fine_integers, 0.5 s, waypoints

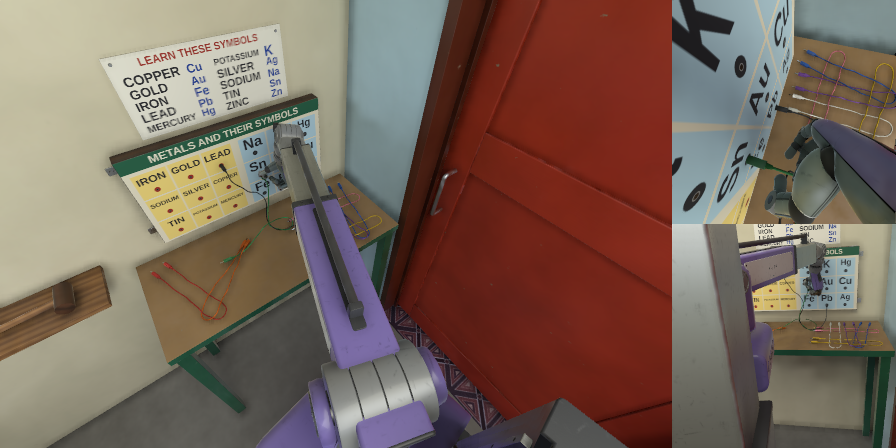R 741 -261 194, 55 59 -60, -16 -63 -76, 9, tips 18 28 104, 17 68 105, 6 35 86, -8 31 77, -18 32 69. Base. Camera 13 115 855, 48 -46 -74, -69 -72 0
74081,-26140,19394,-22213,4886,-5822,893,1764,2763,10439,1750,6760,10526,629,3550,8630,-841,3101,7745,-1792,3198,6861,0,0,0

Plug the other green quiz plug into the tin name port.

67432,-21378,16024,-24067,1338,-4881,909,1766,2754,10440,1820,6620,10507,620,3573,8665,-829,3129,7727,-1780,3245,7060,2,-4,-1
